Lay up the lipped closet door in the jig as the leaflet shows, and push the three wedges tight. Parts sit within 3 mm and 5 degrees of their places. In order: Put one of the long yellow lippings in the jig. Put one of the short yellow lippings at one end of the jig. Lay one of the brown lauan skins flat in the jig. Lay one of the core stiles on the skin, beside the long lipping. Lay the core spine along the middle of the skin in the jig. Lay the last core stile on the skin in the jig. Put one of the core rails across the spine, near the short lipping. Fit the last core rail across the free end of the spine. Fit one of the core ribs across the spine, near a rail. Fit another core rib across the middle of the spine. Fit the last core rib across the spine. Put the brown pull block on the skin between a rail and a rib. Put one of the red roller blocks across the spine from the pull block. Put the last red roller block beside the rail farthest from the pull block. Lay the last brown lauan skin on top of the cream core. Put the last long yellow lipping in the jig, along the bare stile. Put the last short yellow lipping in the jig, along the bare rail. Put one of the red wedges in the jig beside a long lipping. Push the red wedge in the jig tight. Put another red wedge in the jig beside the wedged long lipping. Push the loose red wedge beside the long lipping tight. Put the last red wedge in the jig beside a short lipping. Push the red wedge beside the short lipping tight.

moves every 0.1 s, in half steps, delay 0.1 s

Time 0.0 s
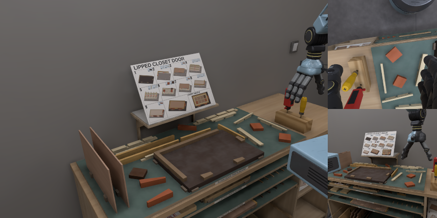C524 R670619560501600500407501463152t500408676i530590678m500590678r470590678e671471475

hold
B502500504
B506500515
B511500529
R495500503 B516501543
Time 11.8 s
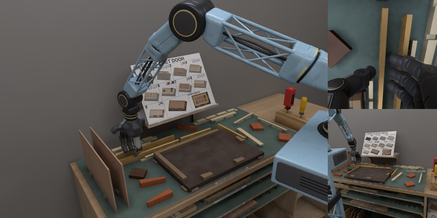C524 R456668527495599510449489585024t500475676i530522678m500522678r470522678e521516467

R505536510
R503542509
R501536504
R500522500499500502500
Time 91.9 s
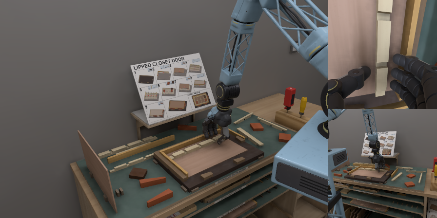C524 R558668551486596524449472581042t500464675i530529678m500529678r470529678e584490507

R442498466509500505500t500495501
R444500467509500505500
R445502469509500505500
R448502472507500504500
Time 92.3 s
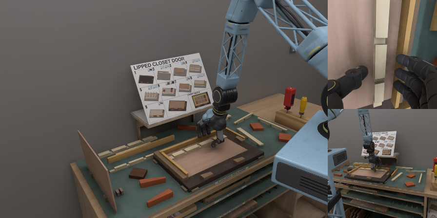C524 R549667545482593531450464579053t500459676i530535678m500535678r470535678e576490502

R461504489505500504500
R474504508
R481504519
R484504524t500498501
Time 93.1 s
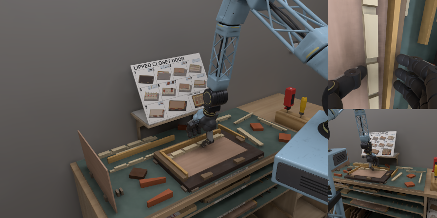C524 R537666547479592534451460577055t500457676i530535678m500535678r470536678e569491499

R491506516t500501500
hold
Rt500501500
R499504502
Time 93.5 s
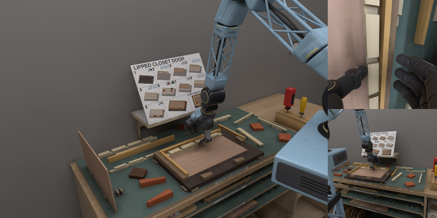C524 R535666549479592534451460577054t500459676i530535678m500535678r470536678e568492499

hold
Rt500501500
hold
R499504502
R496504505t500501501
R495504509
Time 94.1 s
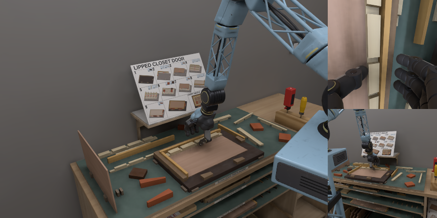C524 R535666550479591535451460577053t500460676i530535678m500535678r470536678e568492500

R496504507
hold
R498504506
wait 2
R501484498500500500500t500501500i500498500m500499500r500498500
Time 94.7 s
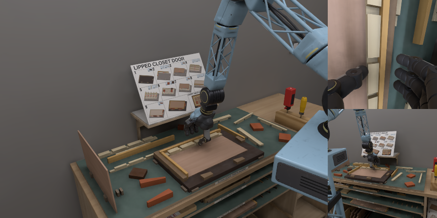C524 R534666550479592534451460577053t500459676i530535678m500535678r470536678e568492500

R506464489496500499500i500495500m500495500r500495500
R518456464485500493500t500501499i500492500m500492500r500491500
R530460440473498487500i500489500m500489500r500489500
R534464429467498485500t500505499i500499500m500501500r500499500
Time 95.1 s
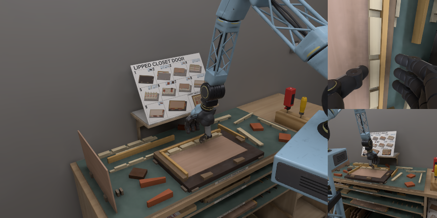C524 R536661547481594530450465579049t500460676i530531678m500532678r470532678e570486496

R536466430465498484500t500513498i500497499m500498499r500497499
R531472438469498486500t500503500i500498500m500499500r500498500
R524480453475498487500t500503500i500495500m500496500r500495500
R513490475t500503501
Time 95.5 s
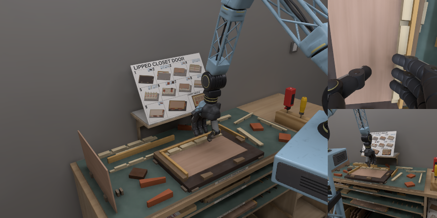C524 R544654532491599508447488584037t500467675i530526678m500528677r470526678e574478490

Rm500496500
R501500498
R500500500498500499500t500505500
Rt500505500
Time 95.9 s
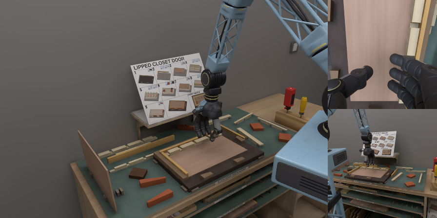C524 R545652529494600502446495584031t500470676i530523678m500524678r470523678e574477489

R496500499t500505499i500498500m500499500r500498500
R475502492t500501500i500500501r500499500
R452504484t500502499i500499500
R435506479501502498500t500501500i500501500r500501500
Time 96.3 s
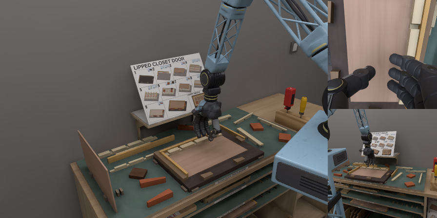C524 R543653528494600502446496584025t500474676i530522678m500522678r470522678e573477488

R426506476
R413508469
R403508468503500499500
R409508470
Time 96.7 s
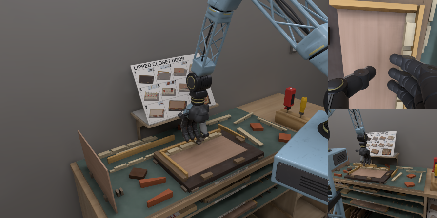C524 R528654523495600502447496585024t500475675i530523678m500522678r470522678e561480482

R417506471502502501500
R419508471502502501500
R411508471
R409508470503500499500
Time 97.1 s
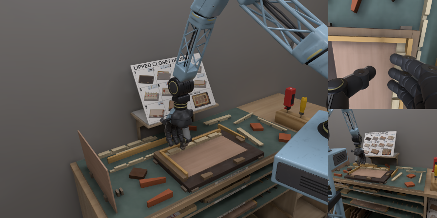C524 R509656517496600503448495585024t500475675i530523678m500522678r470523678e548485474

R418508473
R421510476502502501500
R420516476
R418522481502500501500
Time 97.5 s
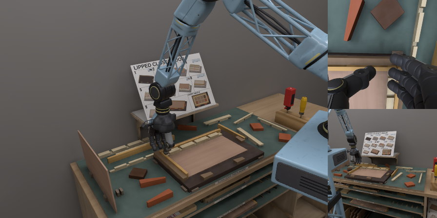C524 R491658511497600504448495585024t500475675i530523678m500522678r470523678e537490466

R420524493
R427524512502500501500
R435524525
R438520534
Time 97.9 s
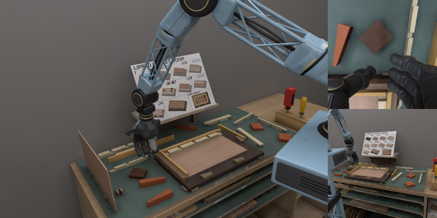C524 R475662509497600505448494585024t500475675i530523678m500522677r470523678e527500462

R442518542
R453520541
R464522532
R479514518
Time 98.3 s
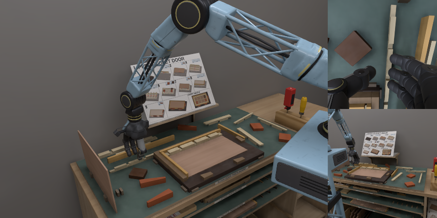C524 R461667518498600505448494586024t500475675i530523678m500522678r470523678e522512465

hold
hold
hold
hold
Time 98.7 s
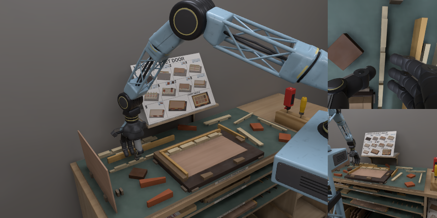C524 R459669521497600506448494585024t500475675i530523678m500522678r470523678e521515467

R504518506
R507534511499500502500
R505544510
R501536504
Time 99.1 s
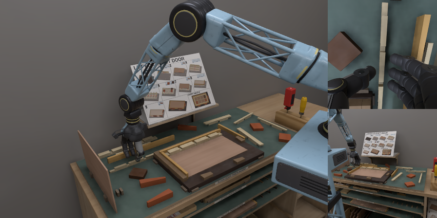C524 R459673522497600505449494586024t500475675i530523678m500522678r470523678e521518469

R501522498
hold
hold
Rt500501501i500498500r500498500
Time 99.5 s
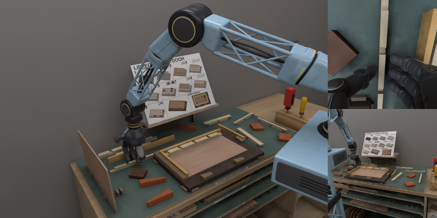C524 R460678522496600505449494586024t500475675i530523678m500522678r470523678e520521470

Rt500504501i500495500m500496501r500495500
hold
Rt500505500i500495500m500496500r500495500
Rt500506500i500495500m500494500r500495500
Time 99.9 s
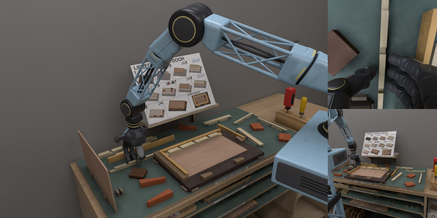C524 R460678522496600505449494586019t500477676i530519678m500519678r470519678e520521470

Rt500506500i500495500m500494500r500495500
Rt500506500i500495500r500495500
Rt500507500i500495500m500494500r500495500
Rt500502499i500498500m500497500r500499500
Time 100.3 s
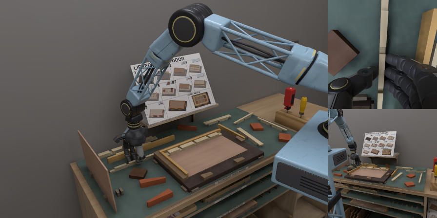C524 R460678522497600505449494586010t500481677i530514678m500514679r470514678e520521470

Rt500510496i500496498m500495498r500496498
Rt500519491i500492496m500491496r500491496
Rt500526487i500488494m500488494r500487494
Rr500488495
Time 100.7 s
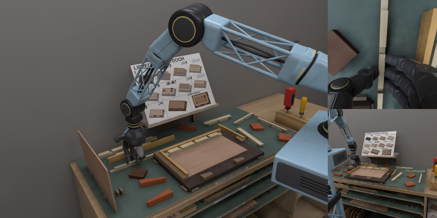C524 R460678522497600505449494586007t500483676i530513678m500513678r470513678e520521470

Ri500488495m500487494
Rr500488495
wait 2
R499470502
R499438504
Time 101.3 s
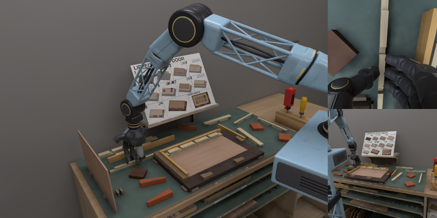C524 R460678522496600505449494586006t500483676i530513678m500513678r470513678e520521470

R498422508
R501430509
R515446494e516454484
R532460473e516450478
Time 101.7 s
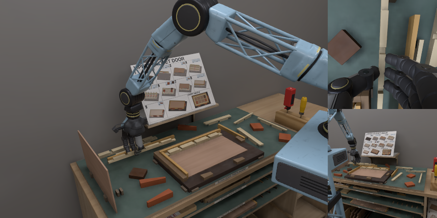C524 R459666523496600506449493585006t500483676i530513678m500513678r470513678e524512468

R544472456e519446475
R551480454500500500500e522448478
R563488462e526450483
R572492473e530456493
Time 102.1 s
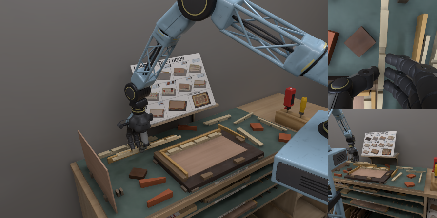C524 R468657516496600506448493585006t500483676i530513678m500513678r470513678e528500463

R574496486e530464506
R573500501498498499500e530472516
R580504512e534476526
R589506517e540478532
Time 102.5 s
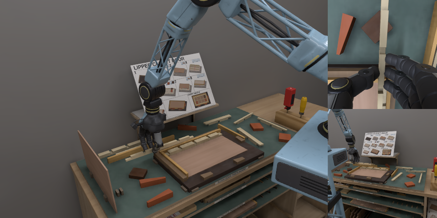C524 R483656512495600505448493585006t500483676i530513678m500513678r470513678e535492464

R589504517e542478533
R587502518e540480532
R591498519e546476534
R598494524e553474536
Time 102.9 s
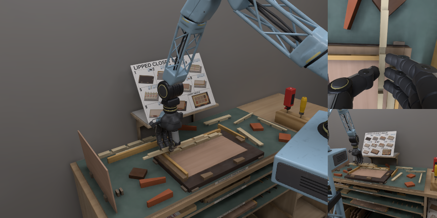C524 R500657515495600505448493585006t500483676i530513678m500513678r470513678e543487471

R594492522e555476533
R584494519
R581512516t500523489
R581532516
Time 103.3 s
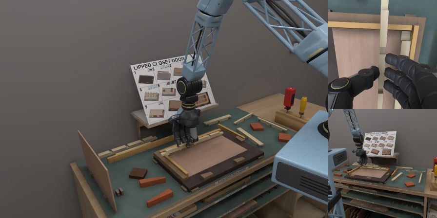C524 R519656519495600505448493585006t500483676i530513678m500513678r470513678e555482478

R561554514499500497500
R531560508
R510542501
hold
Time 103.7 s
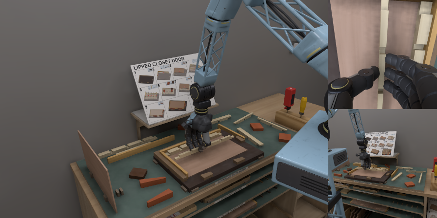C524 R534666522496600504447494585006t500483676i530513678m500513678r470513678e559487488

hold
hold
hold
hold
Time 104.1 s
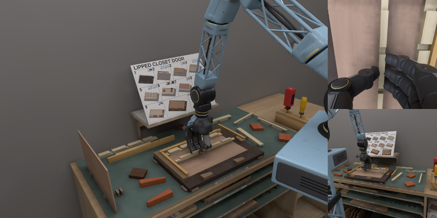C524 R535667522496600504447494585006t500483676i530513678m500513678r470513678e558489489

R497504495502500501500
R494510492503500499500
R494514492
R497512497t500517493i500491497m500490496r500490496
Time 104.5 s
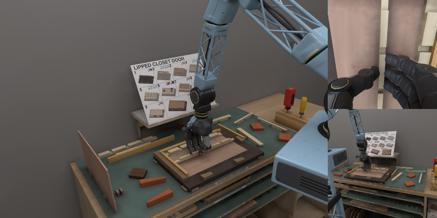C524 R534668522496600505447494585006t500483676i530513678m500513678r470513678e557489488

R500506500t500506498i500497499m500497499r500497499
R500502500t500499500i500501500m500501500r500501500
hold
Rt500499500i500501500m500501500r500501500
